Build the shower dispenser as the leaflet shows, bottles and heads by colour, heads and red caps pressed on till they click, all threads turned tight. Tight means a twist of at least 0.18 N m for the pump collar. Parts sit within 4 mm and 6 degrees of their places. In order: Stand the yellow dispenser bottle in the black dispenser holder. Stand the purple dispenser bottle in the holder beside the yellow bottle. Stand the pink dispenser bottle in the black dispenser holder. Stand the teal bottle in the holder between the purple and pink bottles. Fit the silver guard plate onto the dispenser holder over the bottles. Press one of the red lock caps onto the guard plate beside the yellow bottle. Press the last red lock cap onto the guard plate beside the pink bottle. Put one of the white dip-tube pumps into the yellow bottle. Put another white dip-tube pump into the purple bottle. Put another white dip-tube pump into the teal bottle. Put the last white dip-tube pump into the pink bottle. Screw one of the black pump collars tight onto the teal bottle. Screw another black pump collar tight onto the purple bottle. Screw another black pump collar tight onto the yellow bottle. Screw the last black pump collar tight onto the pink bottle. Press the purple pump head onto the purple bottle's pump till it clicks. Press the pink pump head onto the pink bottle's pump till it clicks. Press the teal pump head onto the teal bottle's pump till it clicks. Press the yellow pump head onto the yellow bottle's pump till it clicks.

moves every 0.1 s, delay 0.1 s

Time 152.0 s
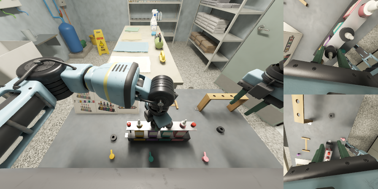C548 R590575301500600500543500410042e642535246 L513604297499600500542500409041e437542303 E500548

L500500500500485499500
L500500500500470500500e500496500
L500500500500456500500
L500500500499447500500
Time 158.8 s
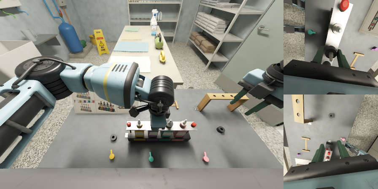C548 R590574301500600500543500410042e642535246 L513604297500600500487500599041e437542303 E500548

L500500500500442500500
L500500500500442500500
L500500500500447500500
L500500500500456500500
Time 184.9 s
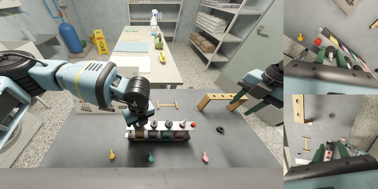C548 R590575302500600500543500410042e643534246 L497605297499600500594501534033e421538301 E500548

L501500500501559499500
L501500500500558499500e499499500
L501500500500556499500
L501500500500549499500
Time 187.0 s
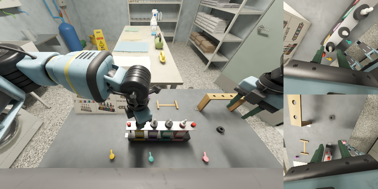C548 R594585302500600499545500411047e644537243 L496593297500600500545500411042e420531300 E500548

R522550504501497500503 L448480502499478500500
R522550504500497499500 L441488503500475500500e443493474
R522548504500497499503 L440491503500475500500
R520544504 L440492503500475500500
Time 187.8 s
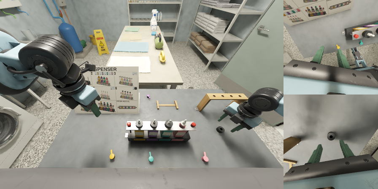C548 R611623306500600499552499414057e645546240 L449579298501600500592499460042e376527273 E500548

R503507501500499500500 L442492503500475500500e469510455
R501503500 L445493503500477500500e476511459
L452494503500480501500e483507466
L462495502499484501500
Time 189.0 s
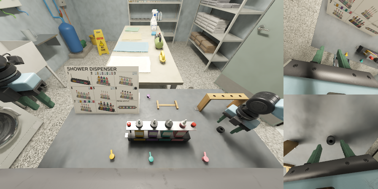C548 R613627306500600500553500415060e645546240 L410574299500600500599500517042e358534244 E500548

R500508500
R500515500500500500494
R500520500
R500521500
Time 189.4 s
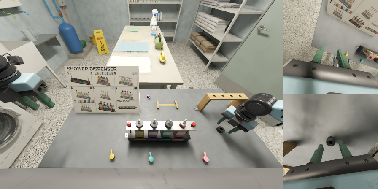C548 R613631306500600500553500415050e644547241 L410574299500600500599500517042e358534244 E500548

R500516500
R500510500e499500504
Re499497504
R500501500
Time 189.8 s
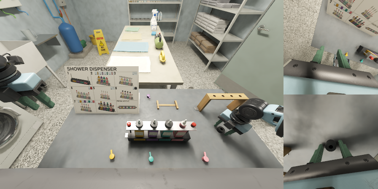C548 R613638306500600500553500415050e644548244 L410574299500600500599500517042e358534244 E500548

hold
R500500500500500500460
R500500500500500500460
R500500500500500500460
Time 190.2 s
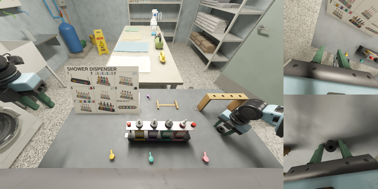C548 R613638306500600500553500415046e644547244 L410574299500600500599500517042e358534244 E500548

R500500500500500500467
hold
hold
R498490500500497500500
R496480499500491500500
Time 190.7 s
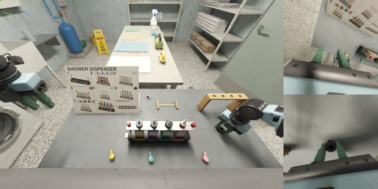C548 R613638306500600500553500415033e644547244 L410574299500600500599500517042e358534244 E500548

R490477499500479500500
R485478498500468500500
R482480498500461500500
R481482498499457500500
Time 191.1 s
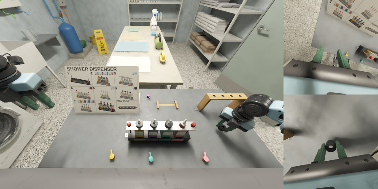C548 R609629305500600500576500435033e644546242 L410574299500600500599500517042e358534244 E500548

R480483497499456500500
R480483498500456500500
R480483498500456500500e499494506
R480483498500456500500e497493509
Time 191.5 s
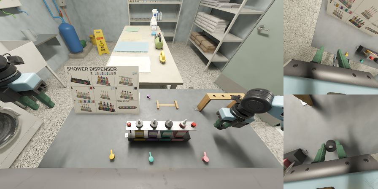C548 R601621304500600500600500495033e644545243 L410574299500600500599500517042e358534244 E500548

R480484498500456500500e497494509
R480484497499455500500
R481483497500455500500
R481483498500456500500
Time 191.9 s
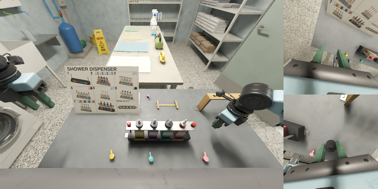C548 R592614303500600500581500559033e643542247 L410574299500600500599500517042e358534244 E500548

R480484498500456500500
R480484498499456500500e496492512
R480483498499456500500e495490513
R480483498500456500500e494491513
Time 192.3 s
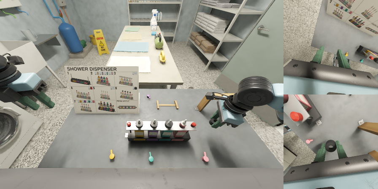C548 R583606302500600500526500597033e641540251 L410574299500600500599500517042e358534244 E500548

R480484497500456500500
R481483497500456500500
R481484497500456500500
R480485498500456500500e490490516
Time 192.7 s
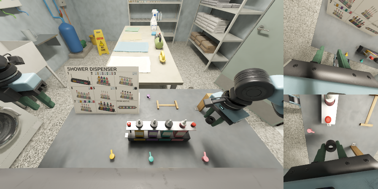C548 R574599301500600500460500592033e638537257 L410574299500600500599500517042e358534244 E500548

R480486498500456500500
R480486498500456500500
R480486498499455500500
R480487498499456500500e489491516
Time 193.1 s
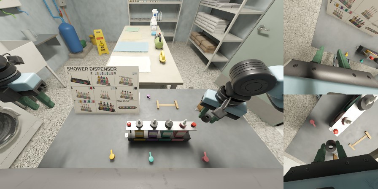C548 R566592299500600500411500546033e634533263 L410574299500600500599500517042e358534244 E500548

R481488498500456500500e489490514
R481488497500456500500e488492514
R480490497500456500500e487494515
R480493498500456500500e487495515
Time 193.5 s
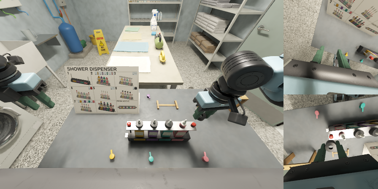C548 R557587298500600500402500480033e629530270 L410574299500600500599500517042e358534244 E500548

R481495498499458500500e488497515
R483498498499462500500e488499513
R486503498500468500500e489501511
R489507499500475500500e492502509
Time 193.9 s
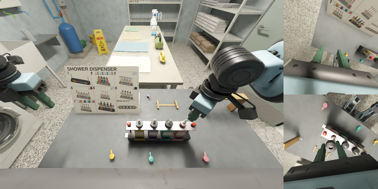C548 R549584297500600500433500426033e623528277 L410574299500600500599500517042e358534244 E500548

R494510500500486501500
R498510500500494501500
R500507499
R500502500
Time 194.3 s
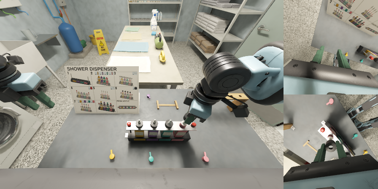C548 R545588296500600500453499412033e621530279 L410574299500600500599500517042e358534244 E500548

hold
hold
hold
R501510501
R501520503500500499500
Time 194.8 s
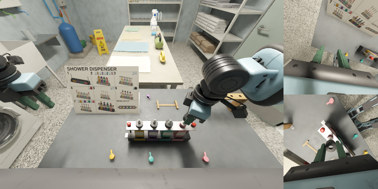C548 R545589297499600500453500412033e621530279 L410574299500600500599500517042e358534244 E500548

R501524502
R500522501
R500518500
R500513500
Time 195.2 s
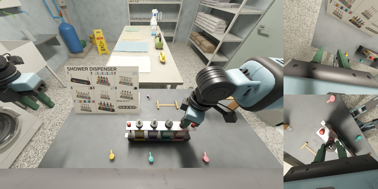C548 R546598297500600500453500412033e621535281 L410574299500600500599500517042e358534244 E500548

R500506500
hold
hold
hold
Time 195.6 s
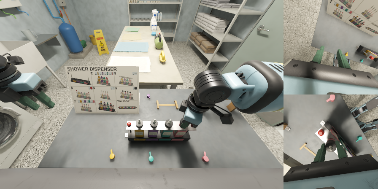C548 R546600298500600500453500412033e621536281 L410574299500600500599500517042e358534244 E500548

R500502499
R501500499
R501502499
R500506499
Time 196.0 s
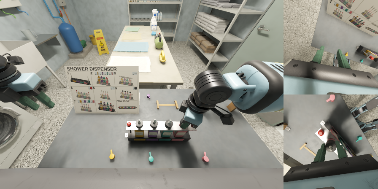C548 R546600297500600500453500412033e621536281 L410574299500600500599500517042e358534244 E500548

R500507500
hold
hold
R501502500
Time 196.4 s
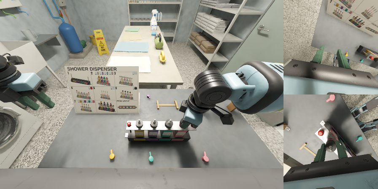C548 R546600297500600500453500412033e621536281 L410574299500600500599500517042e358534244 E500548

R501500499
R501502499
R501506499
hold
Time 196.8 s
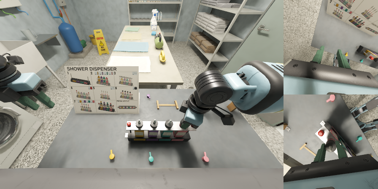C548 R546600297500600500453500412033e621536280 L410574299500600500599500517042e358534244 E500548

hold
R500500501
Re500496500
hold
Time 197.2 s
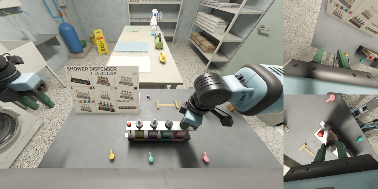C548 R546601297500600500453500412033e621537281 L410573299500600500599500517042e358534244 E500548

hold
R500501500501500500504
R500503500501502500500
R500503500500514500500
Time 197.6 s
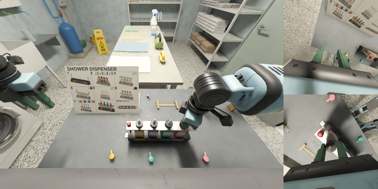C548 R546601297500600500453500412033e621536281 L410574299500600500599500517042e358534244 E500548

R500503501500529500500
R500503500501543500500
R501503500501553500500e499500500
R501503501501557500500
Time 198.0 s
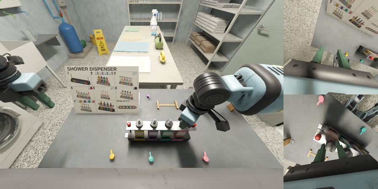C548 R546601297500600499423500437033e621537281 L410574299500600500599500517042e358534244 E500548

R501503501501558500500
R501503500501558500500e499499500
R501503500501558500500
R501503500500558500500
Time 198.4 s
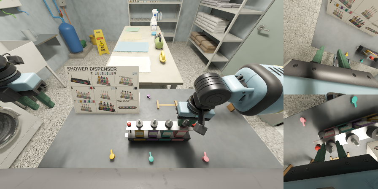C548 R546602297499600500402499517033e621536280 L410574299500600500599500517042e358534244 E500548

R501503500500558500500
R501503500500559500500e498501501
R501503500500558500500
R501503500501558500500
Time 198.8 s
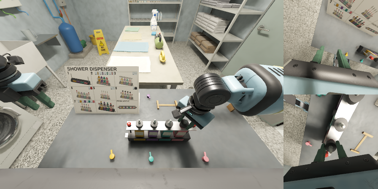C548 R546602297499600500450500587033e621537280 L410574299500600500599500517042e358534244 E500548

R501503500501558500500e500500500
R502503501500558500500
R501503501500558500500
R501503500501558499500e500500501
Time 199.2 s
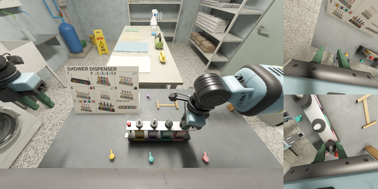C548 R546602297499600500534501594033e621537281 L410574299500600500599500517042e358534244 E500548

R501503500501558499500
R502503500501558499500e501500500
R502503500501558500500
R501503500501558499500e500500501
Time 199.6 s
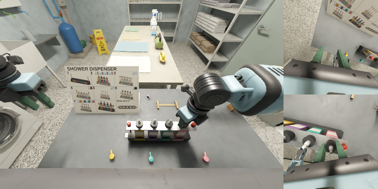C548 R546602297499600500594501535033e621537281 L410573299500600500599500517042e358534244 E500548

R501503500500558499500
R501503500500558500500
R501503499500557500500e500500500
R501503499500549500500
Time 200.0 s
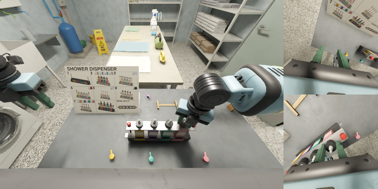C548 R546602297500600500587500451033e621538280 L410573299500600500599500517042e358534244 E500548

R501503499500537499510
R501503500500521499508
hold
R500500500
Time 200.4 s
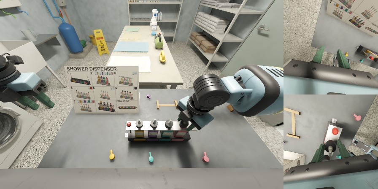C548 R546603297500600500548500412041e621538281 L410573299500600500599500517042e358534244 E500548

R500500499500498500500
R500500500500486500500
R500500500500471500500e499498500
R500500500500456500500
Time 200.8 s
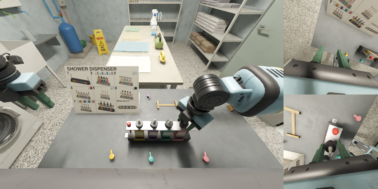C548 R546603297500600500555500416041e621538281 L410573299500600500599500517042e358534244 E500548

R500500500500446500500
R500501500499443500500e500499500
R500500500499442500500
R500500500500442500500
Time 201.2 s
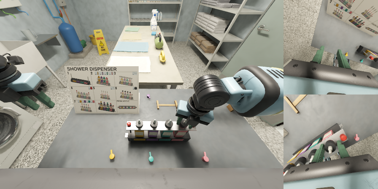C548 R546603297500600500597500477041e621537280 L410574299500600500599500517042e358534244 E500548

R500500500500442499500e499498501
R500500500500442499500
R499500500499442500500
R500500500499442500500e499499500
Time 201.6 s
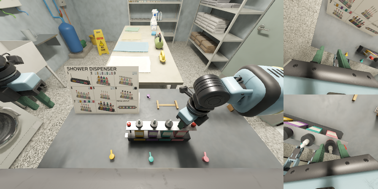C548 R546602297500600501580500561041e621537280 L410573299500600500599500517042e358534244 E500548

R500500500500442499500
R500500500500442499500
R500500500499442500500e499499500
R500500501499442500500
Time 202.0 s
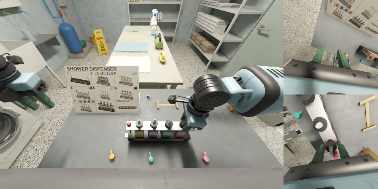C548 R546603297500600500504500600041e621537281 L410573299500600500599500517042e358534244 E500548

R500500500500442500500
R500500499500442500500e499499500
R500500500500443500500
R500500500500451500500
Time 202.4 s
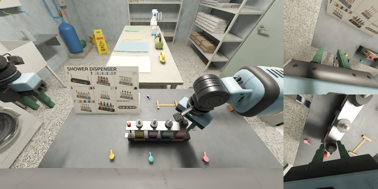C548 R546603297500600500425500567041e621537280 L410574299500600500599500517042e358534244 E500548

R501500500500463499494
R500500500500479499500
R500500500500493500494
hold
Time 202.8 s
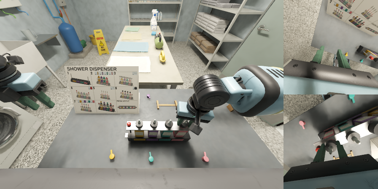C548 R546603297500600500401500516035e621537281 L410574299500600500599500517042e358534244 E500548

R500500500500503500494
R500500500500515500500e500497500
R500500500500530500500
R500501500500544500500
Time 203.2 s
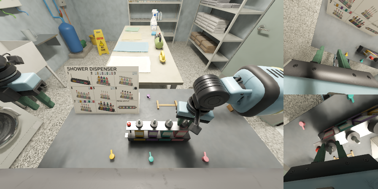C548 R546603297500600500403500525033e621537281 L410574299500600500599500517042e358534244 E500548

R500501500500553500500e501499500
R500501500501557500500
R500501501501558500500
R501501501501558500500e502500499
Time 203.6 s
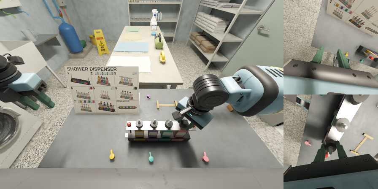C548 R546603297500600499447500584033e621537281 L410574299500600500599500517042e358534244 E500548

R501501501501558500500
R500500500502558500500
R500500501502558500500e500499500
R501501501501559500500
